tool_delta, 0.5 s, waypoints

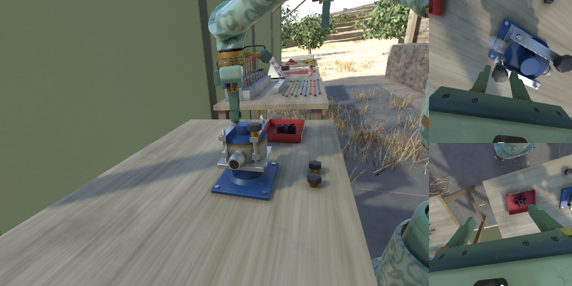R 391 -60 867, 0 100 0, -41 0 -91, 110. L 39 146 573, 0 100 0, -15 0 -99, 41. Base. Camera 309, -4 36 93, 99 11 0

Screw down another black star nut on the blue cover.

R500500500 L500500500500500368500 B500500500
